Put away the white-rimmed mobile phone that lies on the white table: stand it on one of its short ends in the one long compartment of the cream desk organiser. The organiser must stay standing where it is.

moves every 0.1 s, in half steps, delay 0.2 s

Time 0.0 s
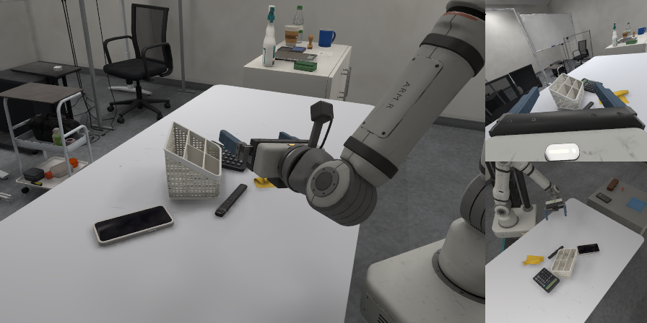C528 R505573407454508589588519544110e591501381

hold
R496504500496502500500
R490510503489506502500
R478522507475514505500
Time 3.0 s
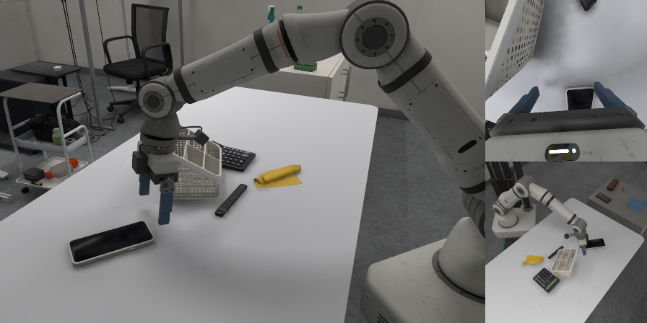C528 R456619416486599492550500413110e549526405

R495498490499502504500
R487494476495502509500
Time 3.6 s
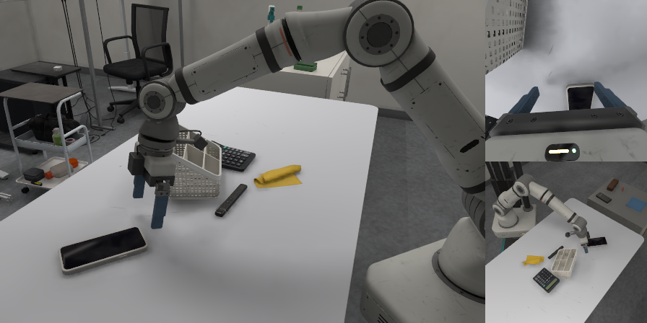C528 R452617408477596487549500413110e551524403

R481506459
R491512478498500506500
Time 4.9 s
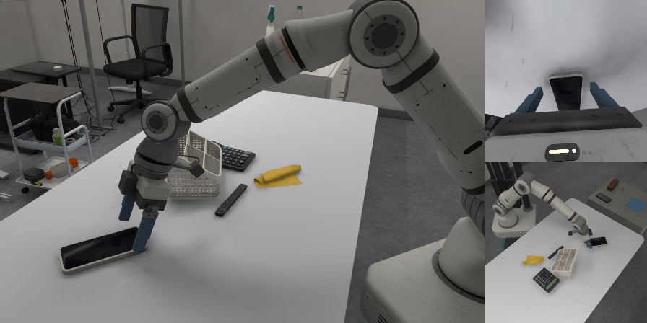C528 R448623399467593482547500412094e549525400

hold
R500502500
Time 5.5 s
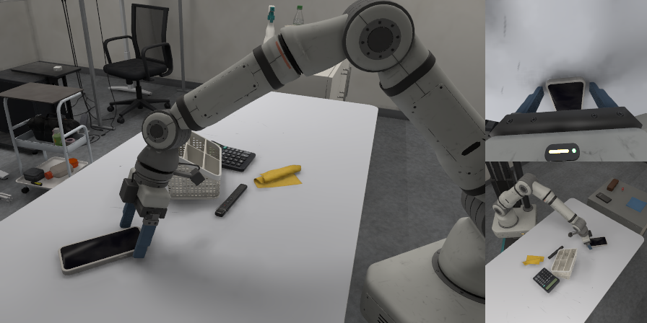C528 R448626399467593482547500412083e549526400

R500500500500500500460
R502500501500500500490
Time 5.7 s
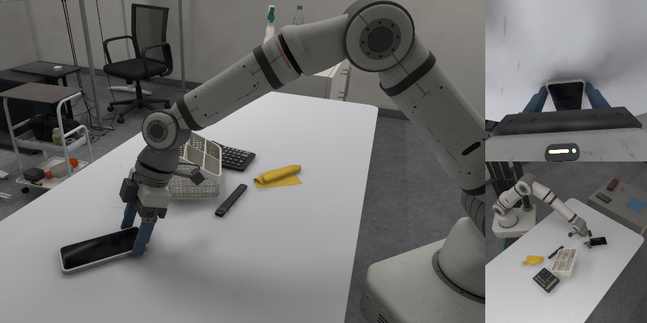C528 R448626399467593482547500412075e549526400

R502500501500500500490
R500500500500500500490
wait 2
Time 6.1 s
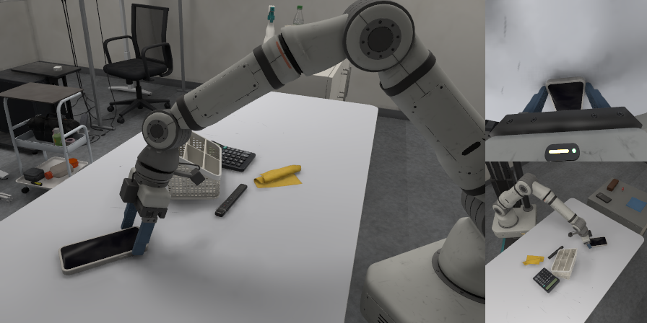C528 R448626399467593482547500412074e549526400

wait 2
R500484500501500503500
R499464502502500507500
R499428502502500511500
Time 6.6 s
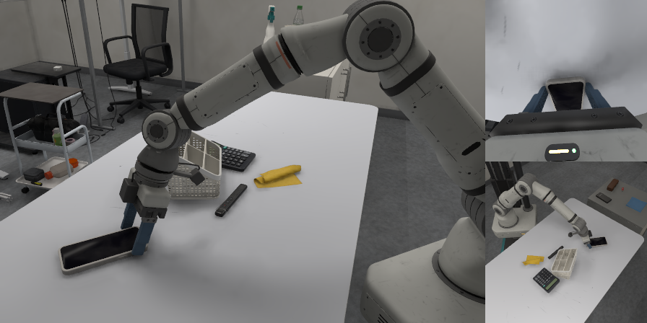C528 R448626399467593482547500412074e549526400

R498402506503500516500
R498386510509494521500
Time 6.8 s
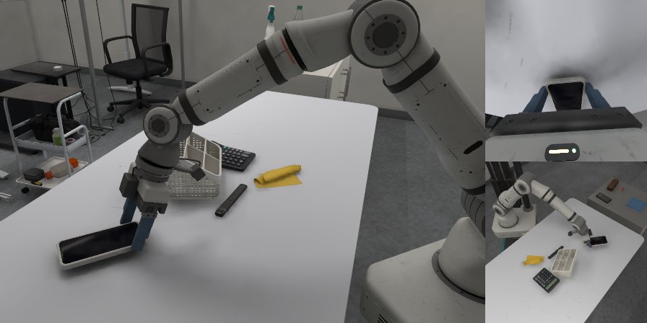C528 R448621399465592483547502412074e550524400

R499386515518488526500
R500400517530478528500
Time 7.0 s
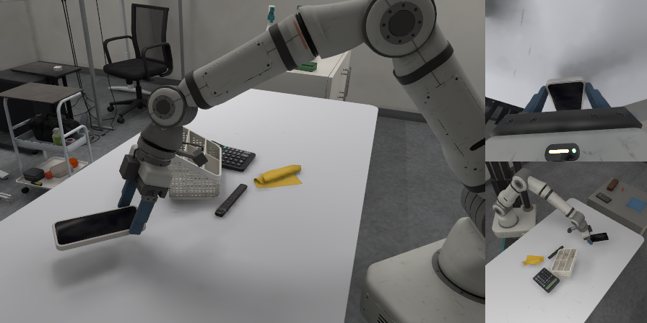C528 R448610400459590484547506412074e555520400

R499414519541472528500
R499428521548468526500
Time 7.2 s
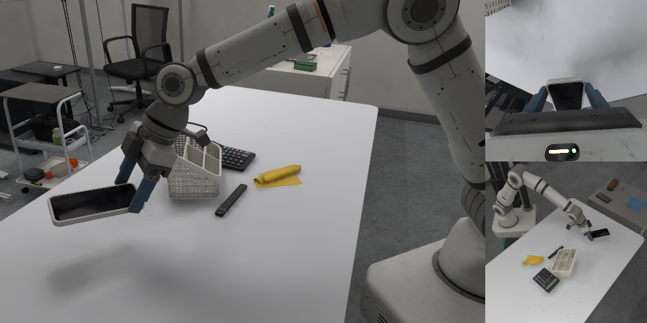C528 R448597402450586490552521417074e564513398

R501434522550466527500
R502436524550466525500
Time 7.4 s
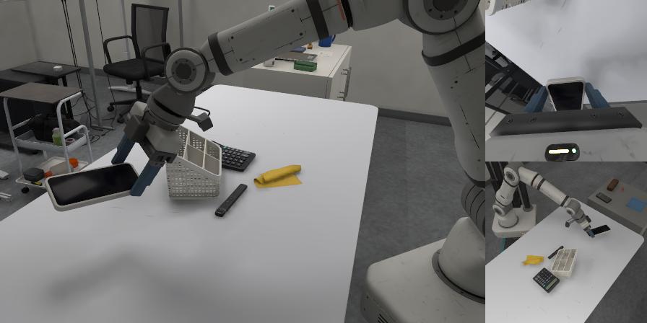C528 R447589404443582498558539429074e569510397

R502436524550466525500
R503436527549466522500
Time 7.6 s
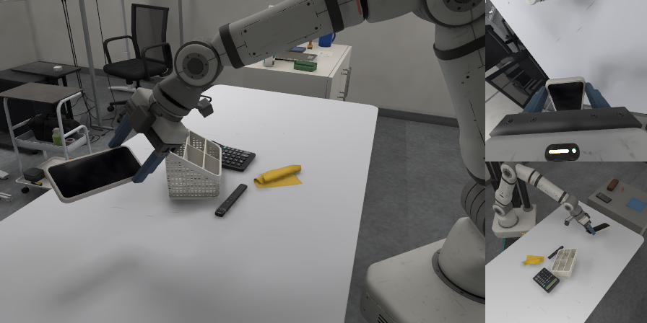C528 R448583406436576505562556445074e573508396

R504436529550468521500
R505436534552468521500
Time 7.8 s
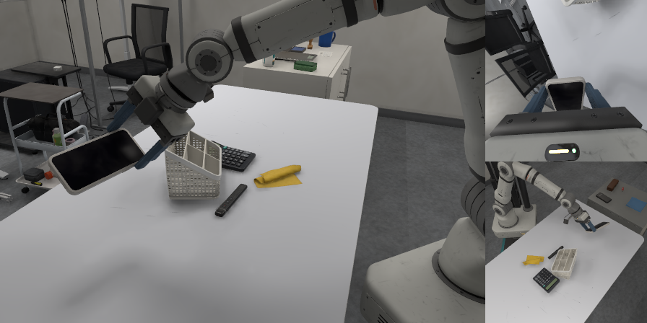C528 R448578408431571509563566459074e576507396

R506438534552468521500
R509440540553468519500
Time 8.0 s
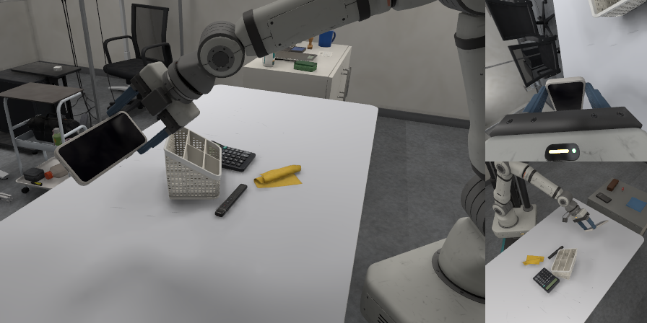C528 R448570412423562514560578485074e582504396

R512440543553470518500
R512446547554472516500
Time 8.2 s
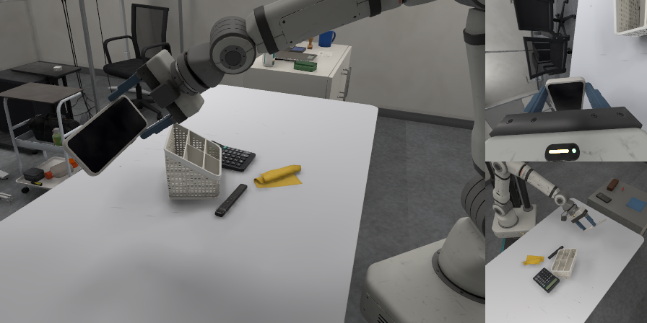C528 R449564415417554515555583507074e586502396

R515450552556472514500
R516456559557472513500
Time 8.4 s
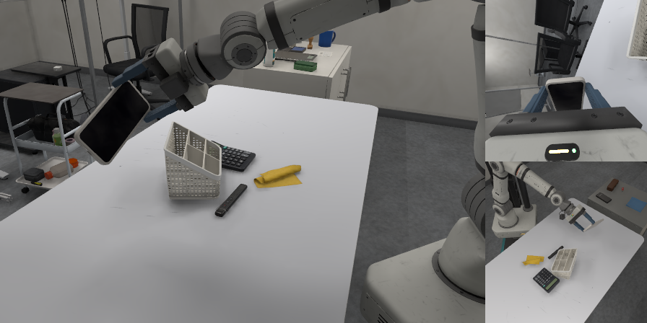C528 R450559420413546516549582528074e589501397

R519464565557472508500
R520474567557472506500
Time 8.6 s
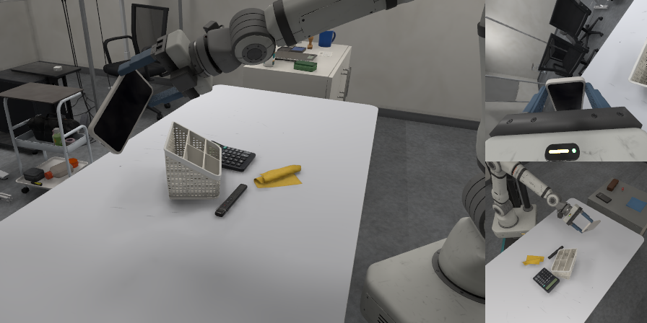C528 R452554425409539516542576549074e592501398

R522484568556472504500
R523496570558472500500
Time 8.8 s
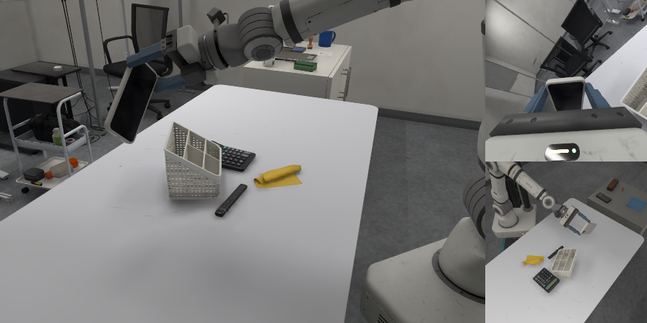C528 R454552432407534514534565568074e593500400

R523504570556470497500
R522516568555468495500
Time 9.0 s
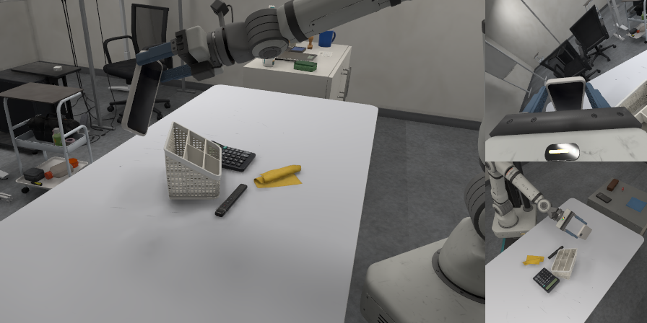C528 R456551437406532512528554579074e594500401

R523524566551468493500
R522528557548470492500
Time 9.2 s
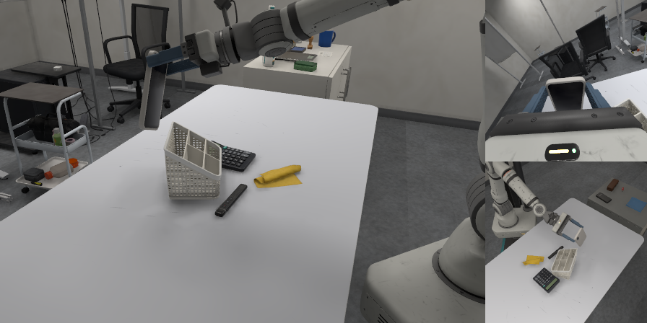C528 R458552444405531508520536591074e594500403

R517528547540472491500
R512522532528480493500
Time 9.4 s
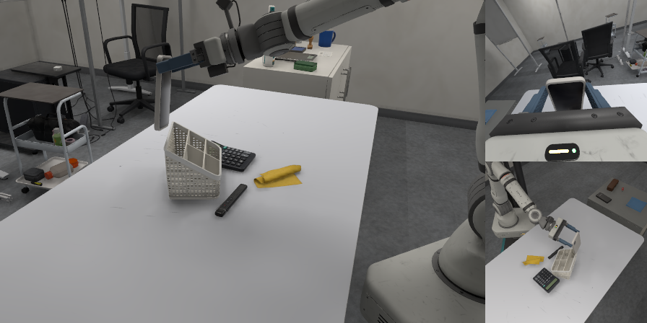C528 R461556452406533502507515599074e592502408

R508514520517486495500
R504506508
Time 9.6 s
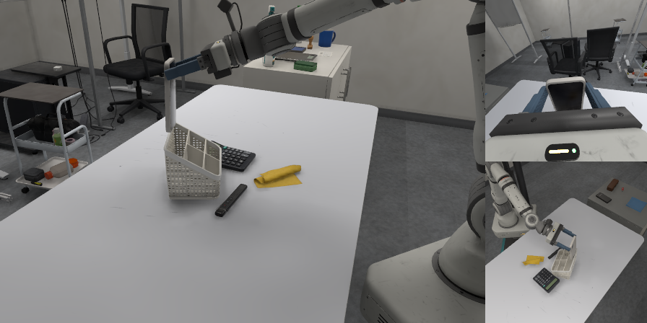C528 R462558456407536498499504600074e591502411

R501502503503498499500
hold
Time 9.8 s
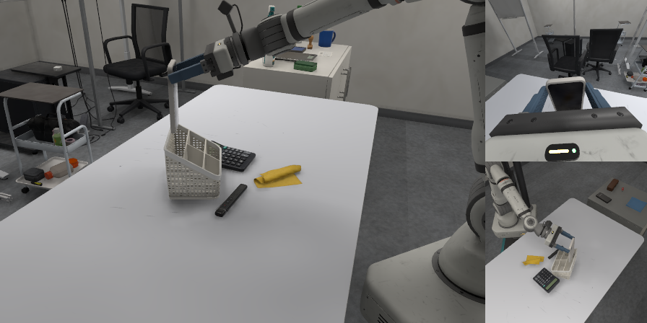C528 R463559457407537496496501600074e590503411

R501498498
hold
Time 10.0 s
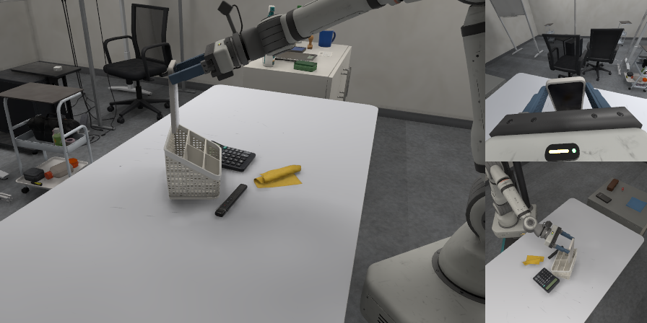C528 R463560457407537496496500600074e590503412

hold
R505504498
R508514495
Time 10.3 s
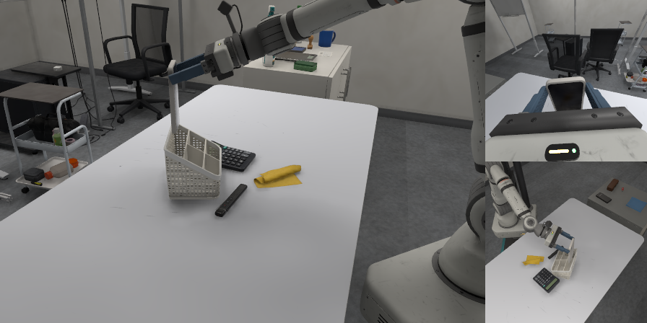C528 R463560457407537496496500600074e590503412

R508536495501500503500
R503554497
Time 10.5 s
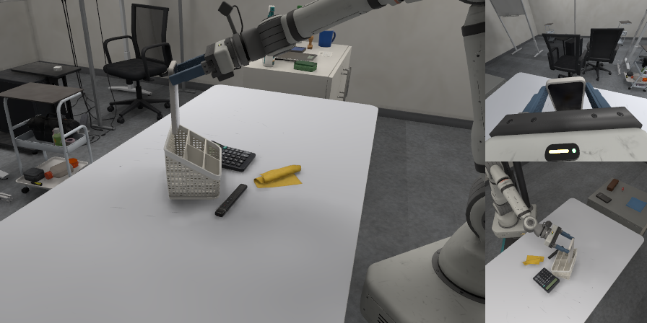C528 R464561457407537496496500600074e590503411

R501568498500500500500
R500572500
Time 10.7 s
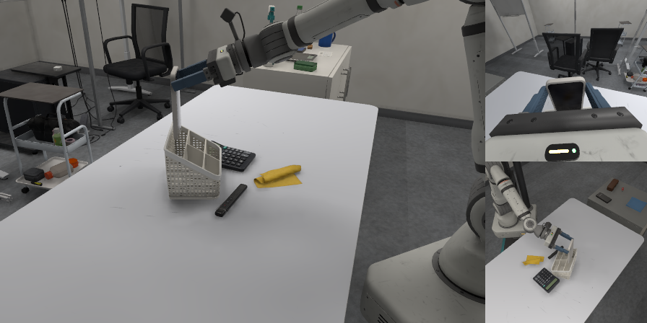C528 R464566456407536497496500600074e589503412

R500572500
R500572500
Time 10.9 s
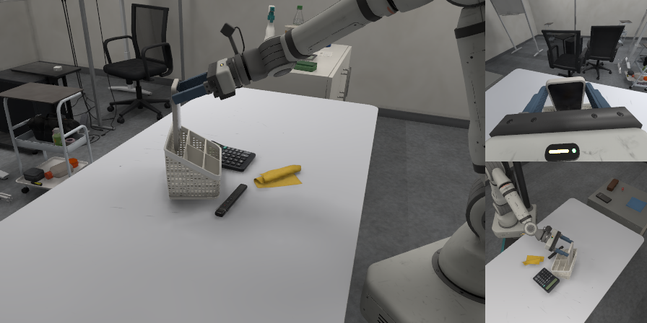C528 R464573456407537497496500600074e586505414

R500566500
R503560499
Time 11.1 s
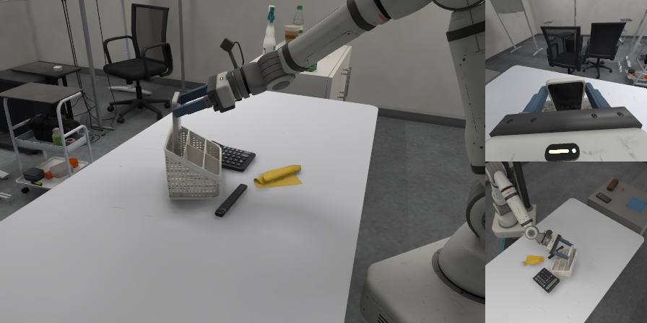C528 R464581456407537497496500600074e583506416

R502550501
R500540500
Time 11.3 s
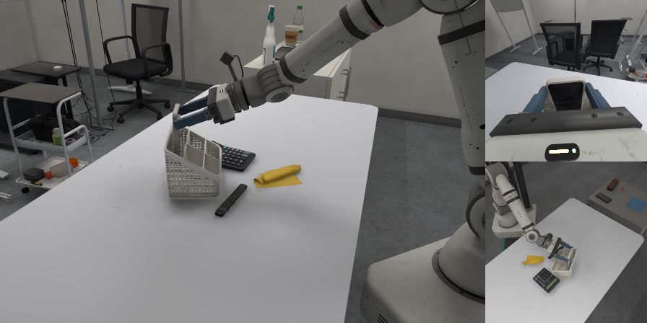C528 R464587456407536497496500600074e580508418

R500526500
R501514498
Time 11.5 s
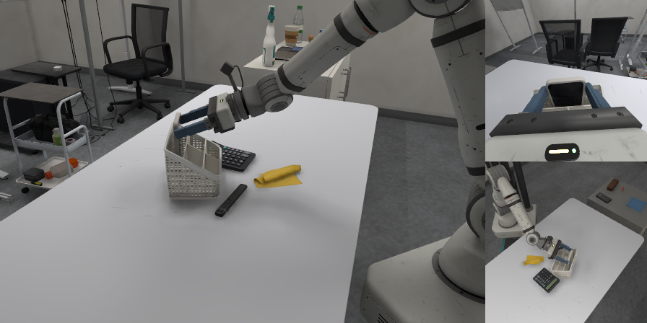C528 R464592456407537497497500600074e578509419

hold
R500502500
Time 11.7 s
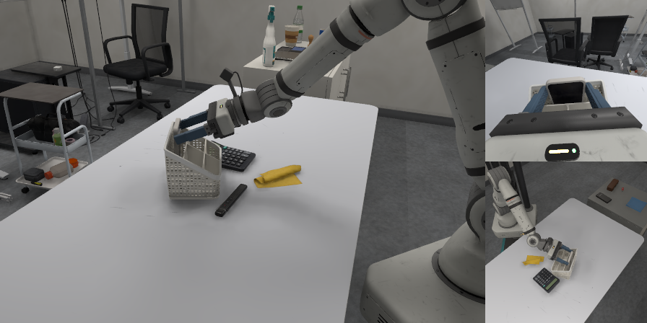C528 R464593456407536497497500600074e577510420

R500500500
hold
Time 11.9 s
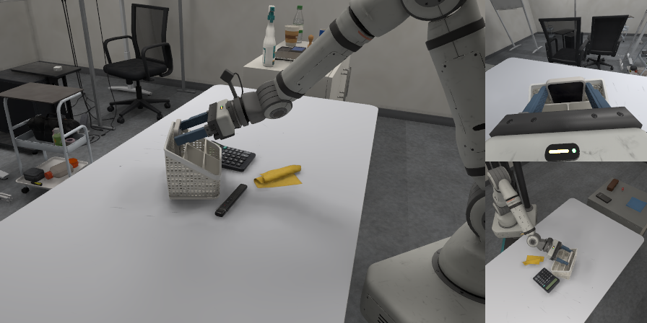C528 R464594456407536497497500600074e577510420

hold
R500502500
R500508500
R500512500
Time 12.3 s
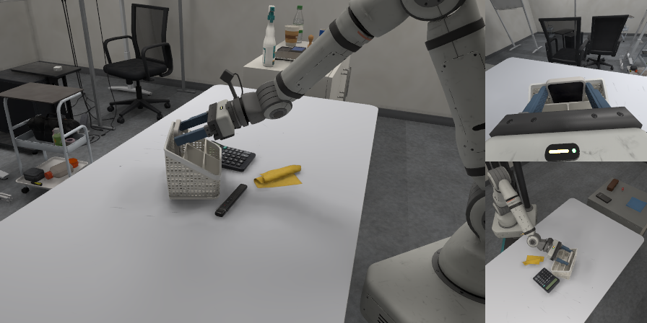C528 R464594456407537497497500600074e577510420

R500500500
hold
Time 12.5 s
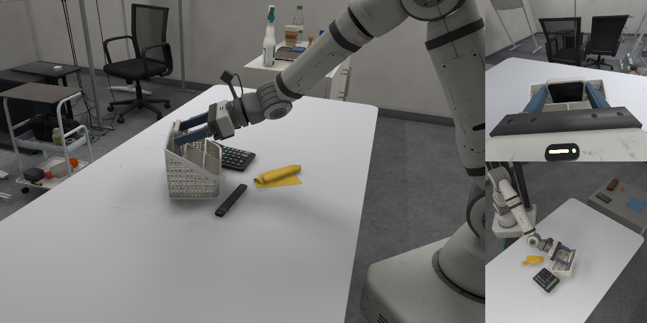C528 R464594456407536497496500600074e577510420

hold
hold
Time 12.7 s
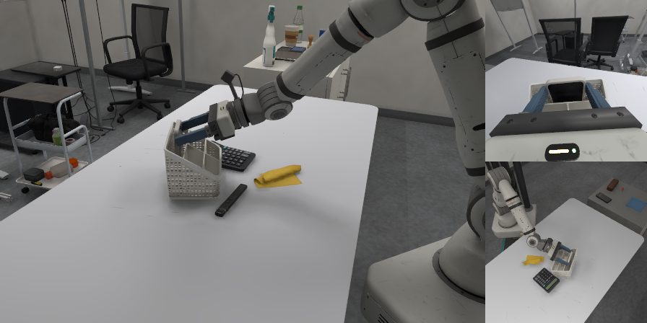C528 R464594456407536497497500600074e577510420

hold
hold
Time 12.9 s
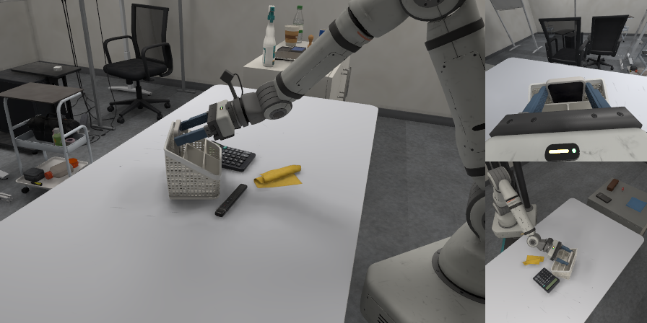C528 R464594456407536497497500600074e577510420

R500500500501500498516
hold
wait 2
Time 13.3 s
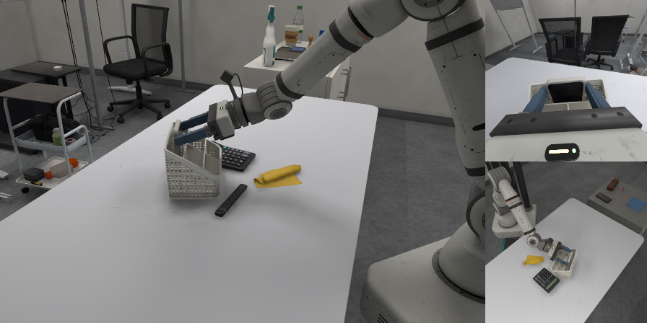C528 R464594456407537497497500600074e577510420

hold
hold
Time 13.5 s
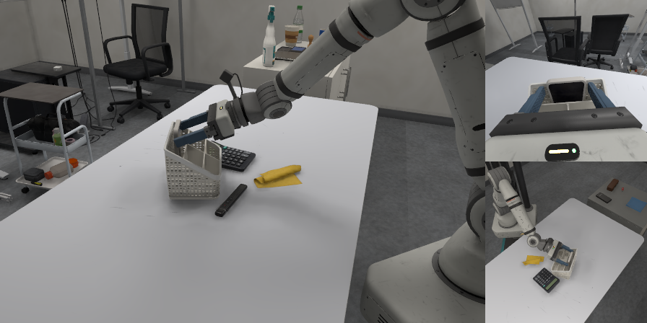C528 R464594456407537497497500600090e577510420

R506492500
R515482499
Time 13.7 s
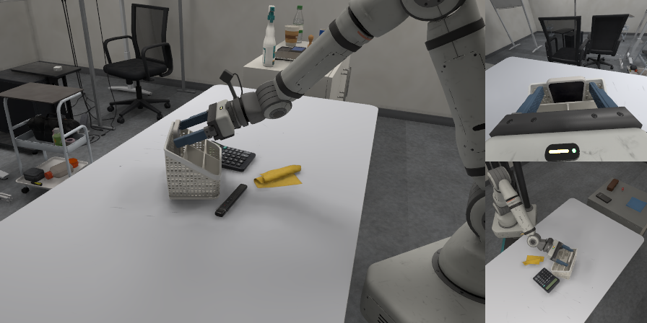C528 R464594456407537497497500600090e577510420

R530462500500500500520
R542438501
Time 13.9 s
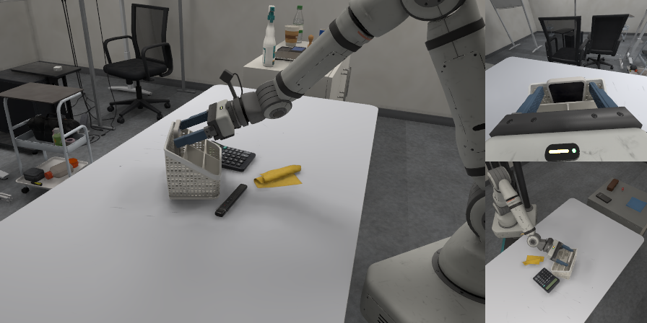C528 R465593456407537497497500600090e578509419

R551418502
R551410502
